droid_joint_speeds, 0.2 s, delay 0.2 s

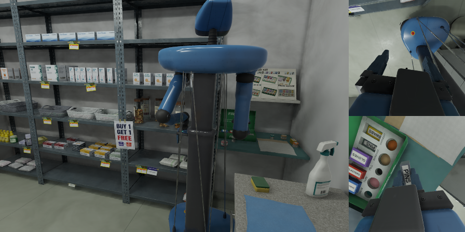R joints -6 -12 130 -17 -104 43, 397 -244 106, 27 -25 -93, -68 -73 1, 23. L joints -6 -52 137 0 -85 -3, 130 210 17, 0 0 -100, -17 -98 0, 94. Torso joints 741. Base. Camera -1279 -303 594, 90 38 -23, 40 -92 2

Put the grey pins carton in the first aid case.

[0.18, 0.09, -0.05, 0.26, 0.07, -0.67, 0.78, 0.00, 0.00, 0.00, 0.00, 0.00, 0.00, 0.00, 0.000, 0.000, 0.000, 0.00]
